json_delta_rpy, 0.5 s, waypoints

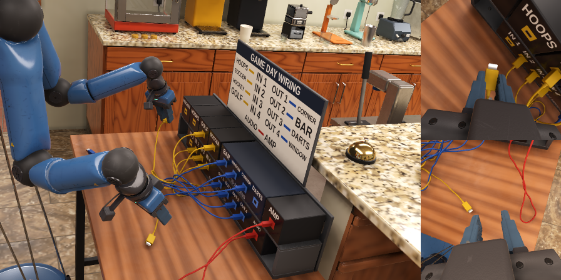R 379 -436 993, 52 28 -81, 45 -89 -2, 34. L 573 153 969, 38 18 -91, 62 -78 10, 20. Base. Camera 79 -1300 1662, 38 81 -44, 92 -36 14

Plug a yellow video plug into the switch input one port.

{"right": {"position": {"x": -0.1, "y": 0.0, "z": 0.0}}, "left": {"position": {"x": 49.9, "y": 13.8, "z": -6.3}, "rotation": {"roll": 4.0, "pitch": 2.4, "yaw": -29.0}, "grip": 0.00}, "base": {"forward": -0.1, "left": 0.0, "turn_left": 0.0}}
